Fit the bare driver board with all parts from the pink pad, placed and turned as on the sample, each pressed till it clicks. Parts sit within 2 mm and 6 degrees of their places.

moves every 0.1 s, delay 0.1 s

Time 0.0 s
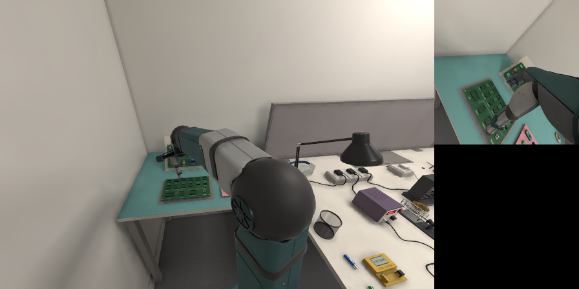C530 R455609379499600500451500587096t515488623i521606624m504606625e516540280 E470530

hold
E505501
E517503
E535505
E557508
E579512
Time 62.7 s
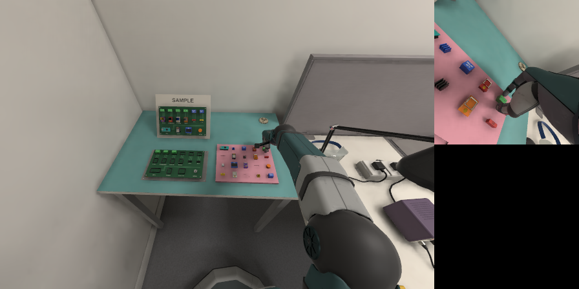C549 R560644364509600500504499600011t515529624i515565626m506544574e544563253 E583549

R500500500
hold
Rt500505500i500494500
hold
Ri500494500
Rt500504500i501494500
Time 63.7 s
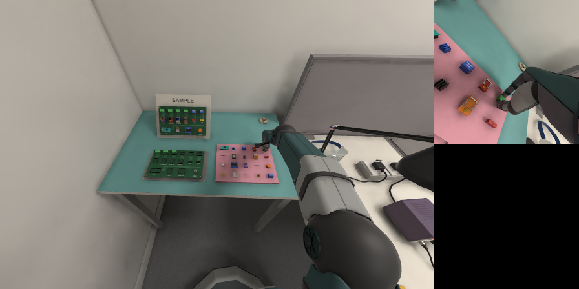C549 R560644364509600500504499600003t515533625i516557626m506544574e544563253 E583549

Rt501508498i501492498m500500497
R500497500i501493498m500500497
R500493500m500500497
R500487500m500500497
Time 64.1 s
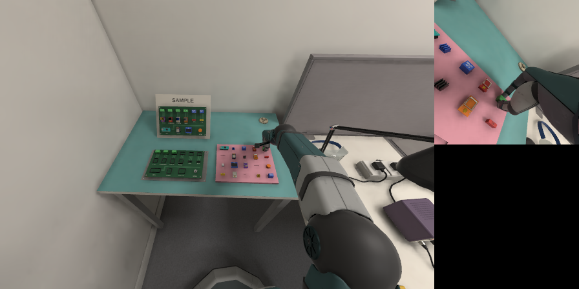C549 R560644364509600500504500600002t515534624i516556626m506544570e544563253 E583549

R498481500500501501500
R485479500501501502500m500500497
R469481500501501504500
R457488500501500505500m500500497
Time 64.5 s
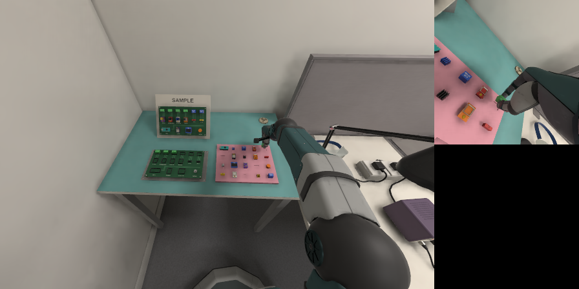C549 R555636365507600501505499600002t515534624i516556626m506544567e542561251 E583549

R451495501501500505500
R447499502502499506500
R449500502502499505500
R464500501501499503500
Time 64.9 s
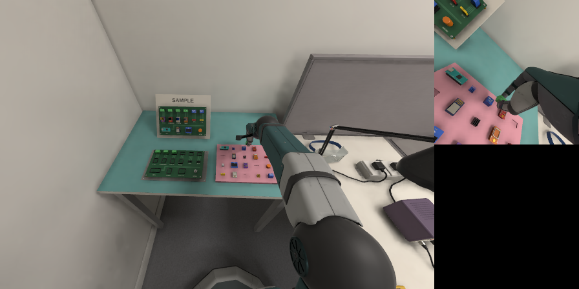C549 R535634365499600503505497600002t515534624i516556626m506544565e536559250 E583549

R480500500500499501500
R492500500500499500500
hold
hold
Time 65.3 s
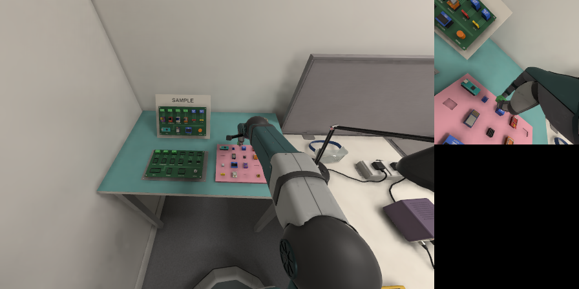C549 R528634366497600504503497600002t515534624i516556626m506544565e532559250 E583549

hold
hold
B494500500
B483500500
R498499499500500500500 B469500500
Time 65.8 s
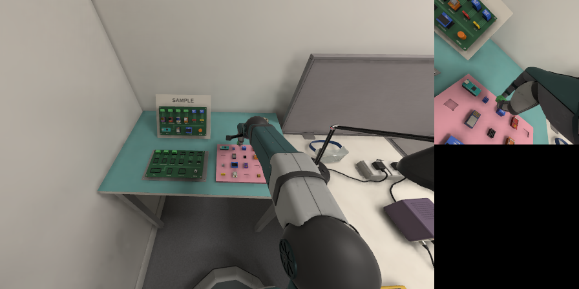C549 R527634366497600504503497600002t515534624i516556626m506544565e532559250 E583549

B458500500
B449500500
B442500500
B436500500
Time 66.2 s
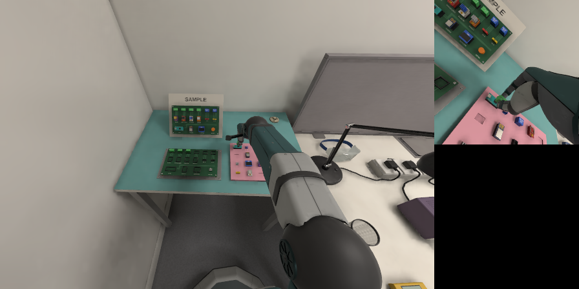C549 R527634366497600504503497600002t515534624i516556626m506544565e535559250 E583549

B433500500
B434500500
B437500500
B443500500
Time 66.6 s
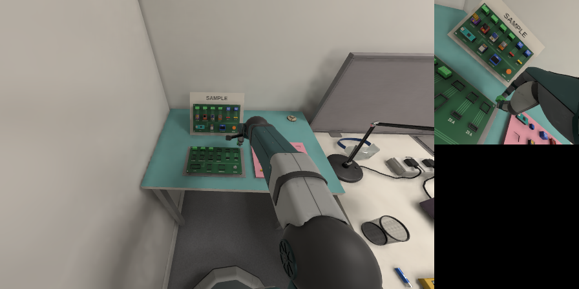C549 R527634366497600504503497600002t515534624i516556626m506544565e536559250 E583549

B450500500
B461500501
B472500500
B485500500
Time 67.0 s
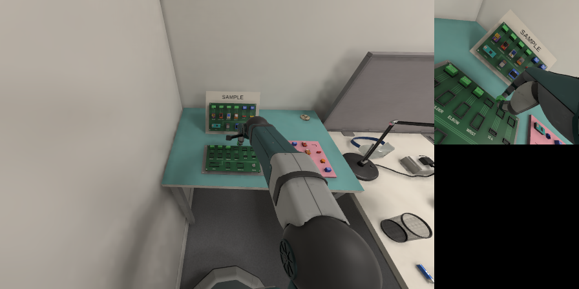C549 R528634366497600504503497600002t515534624i516556626m506544565e534559250 E583549

hold
hold
hold
hold
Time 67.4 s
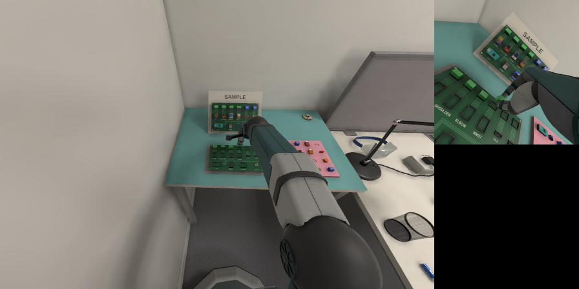C549 R527634366497600504503497600002t515534624i516556626m506544565e532559250 E583549

R501504501496500500500
R502508501493500500500
R501511501
R500510500
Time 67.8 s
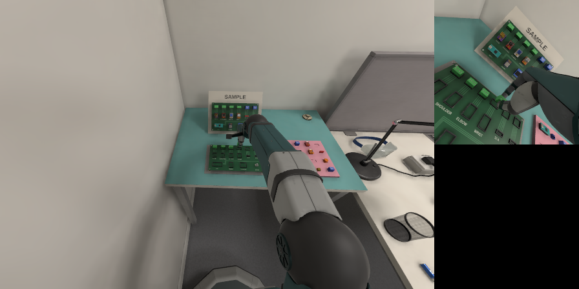C549 R528636366497600498503503600002t515534624i516556626m506544565e532561252 E583549

R500507499
hold
R501501500
hold
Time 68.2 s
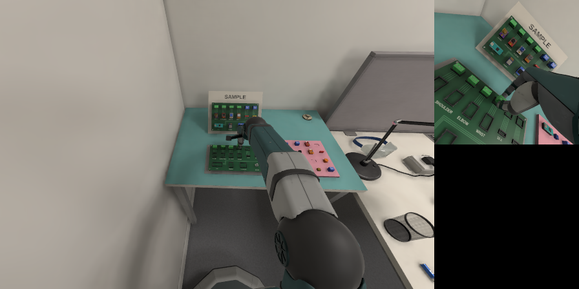C549 R528639366497600497503503600002t515534624i516556626m506544565e532562253 E583549

hold
hold
R500503500502499500500
R501506500505499500500
R501506499504500500500
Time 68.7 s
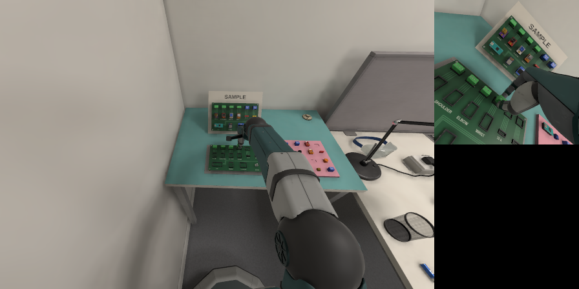C549 R528639366498600498503502600002t515534624i516556626m506544565e533562253 E583549

R501504499
hold
R500501500
hold
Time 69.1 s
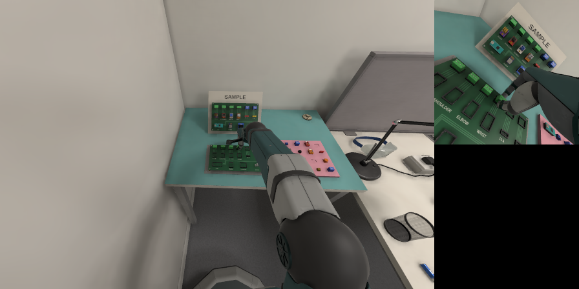C549 R528641366498600502503498600002t515534625i516556626m506544565e533561252 E583549

hold
Rt501504499i501497499
Rt499500500i500500501
R500501500t500498500i500502500
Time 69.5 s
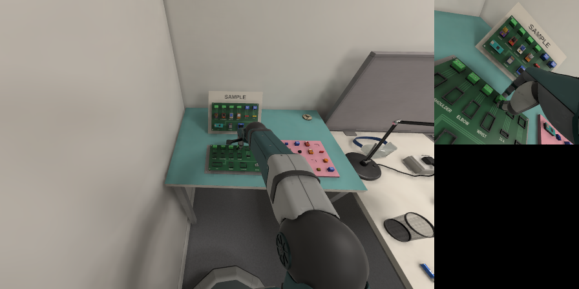C549 R528641366498600502503498600002t515534625i516556626m506544565e533561252 E583549

Rt499496500i499504499
Rt500494500i499507499m500500502
Rt500496500m500501504
Rt500499500m500500504
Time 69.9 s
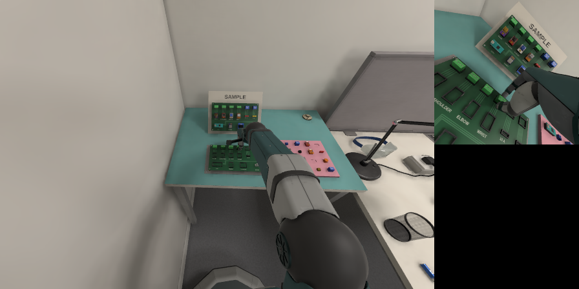C549 R528642366498600502503498600008t515530625i516561625m506544565e533562252 E583549

Rt500501500i500501500m500500504
R500496500m500500502
R500489499m500500502
R500487495m500500502
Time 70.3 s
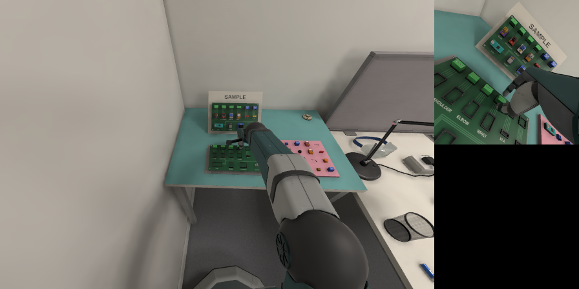C549 R528641366498600502503498600011t515529625i515564626m506544570e533561252 E583549

R499491487498501501500m500500502
R499497485m500500502
R499500491499501501500m500500502
hold
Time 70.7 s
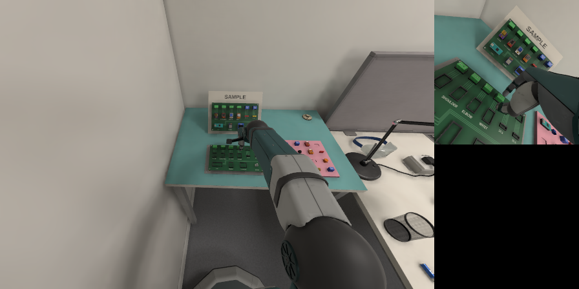C549 R528637362497600500504500600011t515529625i515564626m506544572e533558249 E583549

hold
Rm500499501
hold
hold
R500503500
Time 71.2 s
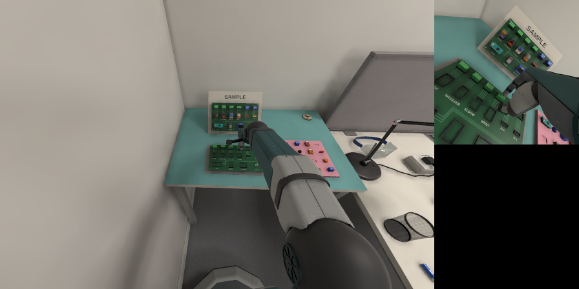C549 R528638361496600500504500600010t515529625i515564626m506543574e532557248 E583549

R500506499
R500512498
R500516497
R501519497
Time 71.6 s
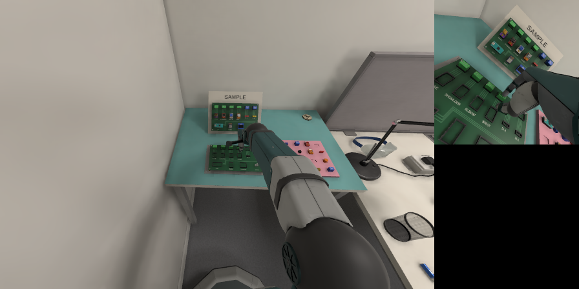C549 R528639362496600502504498600010t515529625i516564625m506543574e533558249 E583549

R501520497
hold
R501518496i499501501
R501508498
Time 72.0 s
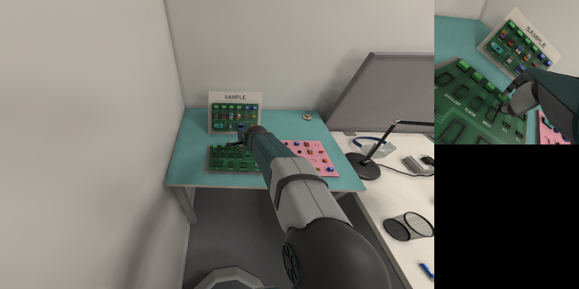C549 R528640362496600504505496600010t515529625i516564625m506543574e532557249 E583549

R501497499
R501488500
R501481500
R501485500
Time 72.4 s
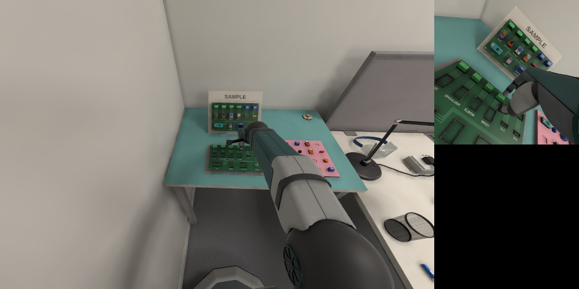C549 R528636361496600501504500600010t515529625i515565626m506543574e532557248 E583549

hold
hold
hold
R500500499
B507500500
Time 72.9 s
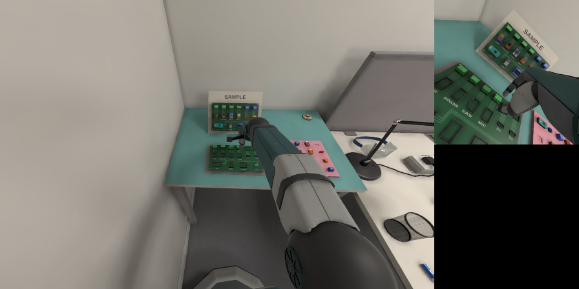C549 R528634361496600500504500600010t515529625i515565626m506543574e533556247 E583549

B518500500
B532500500
B544500500
B554500500
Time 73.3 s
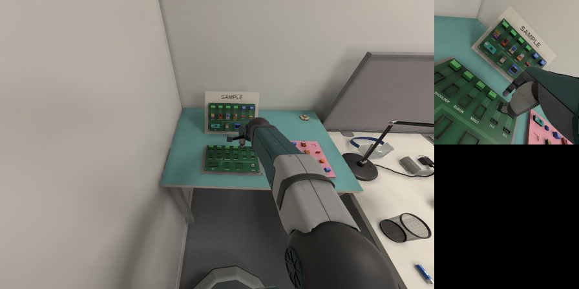C549 R528634361497600500504500600010t515529625i515565626m506543574e533556247 E583549

B560500499
B564500499
B564500500
B562500500
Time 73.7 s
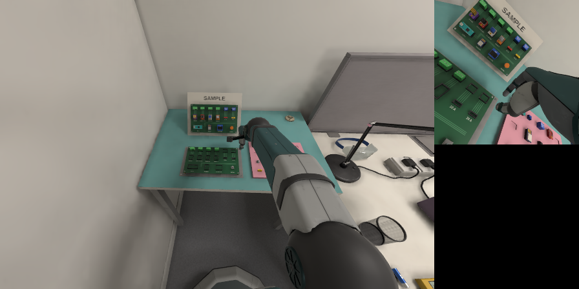C549 R528634361496600500504500600010t515529625i515565626m506543574e533556247 E583549

B556500500
B548500500
B537500500
B525500500
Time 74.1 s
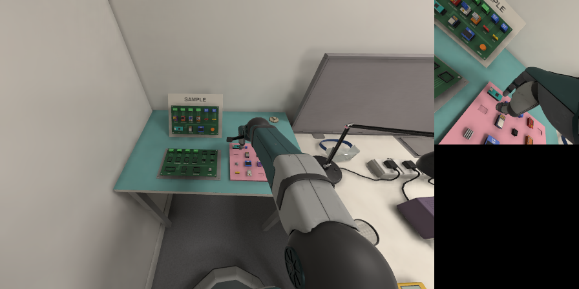C549 R528634361496600500504500600010t515529625i515565626m506543574e532556247 E583549

B512500500
hold
hold
hold
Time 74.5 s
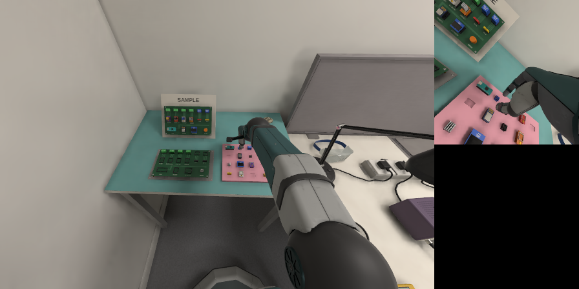C549 R528634361496600500504500600010t515529625i515565626m506543574e532556247 E583549

hold
R515500505500500499500t500498500i500502500
R529501510500501497500
R534505512500500496500
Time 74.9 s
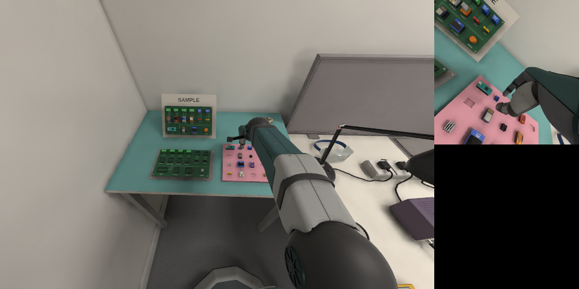C549 R530634362497600500505500600011t515529625i515565626m506543574e534557248 E583549

R529509511500500496500
R518511506
R508511502
R502507500
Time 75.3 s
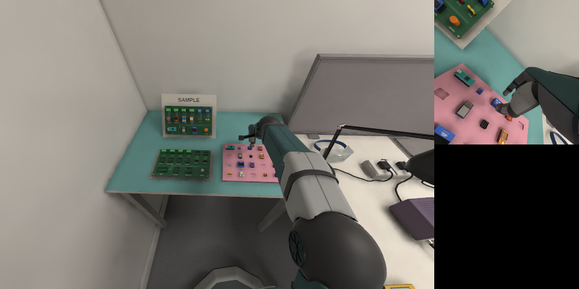C549 R541637366501600500505500600013t515527625i515566626m506543574e537561252 E583549

hold
hold
hold
hold
R500509500
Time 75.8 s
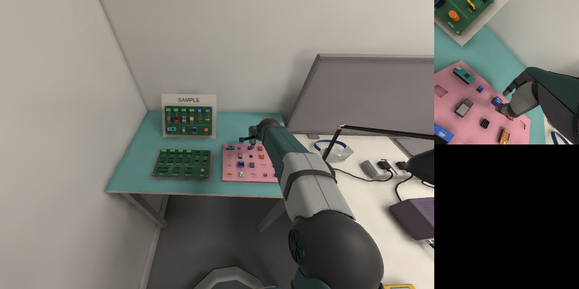C549 R542639366502600500505500600013t515527625i515566626m506543574e537562252 E583549

R499516500
R499514500
R499506500
hold
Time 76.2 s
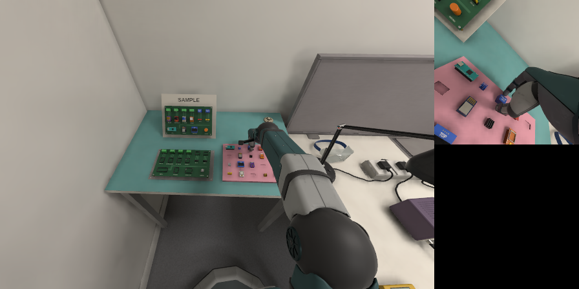C549 R542644366502600500505500600013t515527625i515566626m506543574e537563253 E583549

hold
hold
Rt500507500i500494500
hold
Rt500506500i501493500
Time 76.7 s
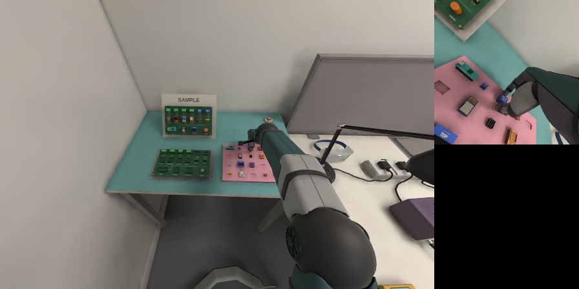C549 R542644366502600500505500600011t515528625i515565626m506543574e537564254 E583549

Rt500506500i501493500
Rt500502499i500497499
Rt501506498i501494498m500500499
Rt501508497i501492497m500500497
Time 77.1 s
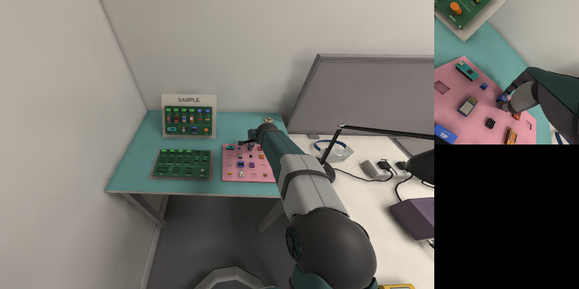C549 R542644366502600500505500600004t515533625i515560627m506543574e537563254 E583549

Ri501493498
R500498500i501492498m500500497
R500496500m500500497
R500490500m500500497
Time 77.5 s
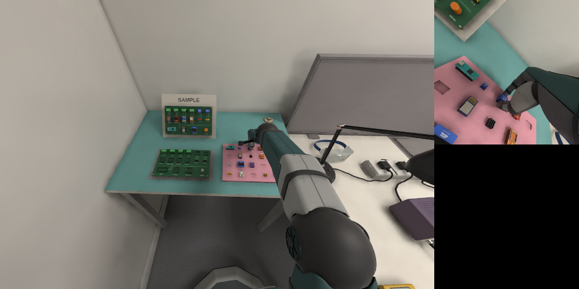C549 R542644366502600500505500600003t515534624i516559626m506543571e537563254 E583549

R500484500
R497480498501500500500m500500497
R491479495502501502500
R487484494502501502500
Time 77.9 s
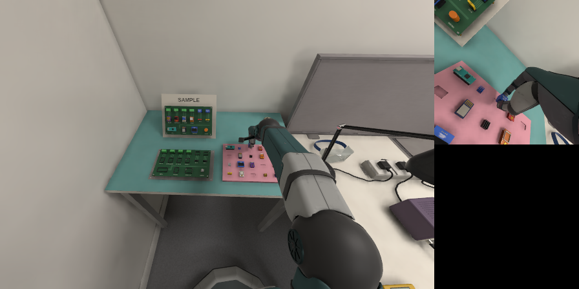C549 R541638366501600501505499600003t515534624i516559626m506544568e537561252 E583549

R488491495m500501498
R492498497500499500500
hold
R499500500500500500500
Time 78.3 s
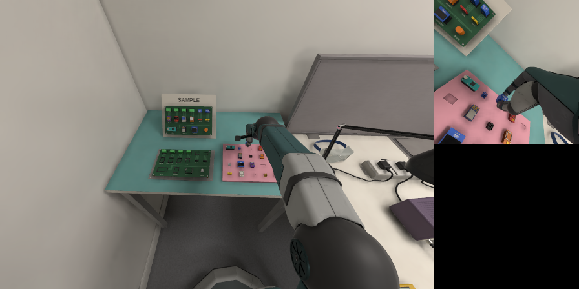C549 R537634364500600503505498600003t515534624i516559626m506545565e535558249 E583549

hold
hold
B497500500
B488500500
B474500500
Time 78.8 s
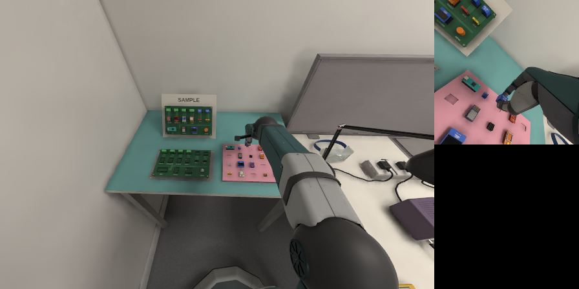C549 R536634364499600502505498600004t515534624i516559626m506545565e535558249 E583549

B460500500
B450500500
B442500500
B437500501
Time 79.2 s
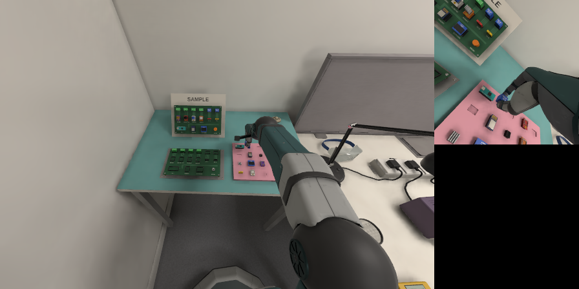C549 R536634364499600502505498600004t515534624i516559626m506545565e535558249 E583549

B435500501
B438500500
B443500500
B452500500
